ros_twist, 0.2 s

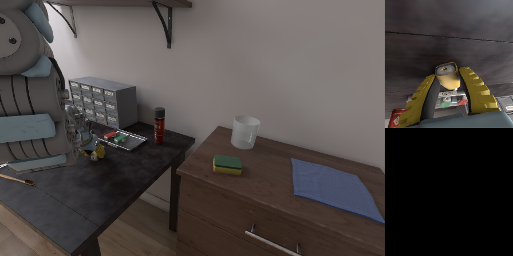R 38 366 20, 5 50 -87, -99 14 3, 37. Base. Camera 364 -373 514, 12 90 -42, 99 -10 8

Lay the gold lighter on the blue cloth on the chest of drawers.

twist: {linear: {x: 0.000, y: 0.000, z: 0.000}, angular: {x: 0.00, y: 0.00, z: 0.00}}
gripper: {position: 0.031}
cmd_vel: {linear: {x: 0.000, y: 0.000}, angular: {z: 0.00}}
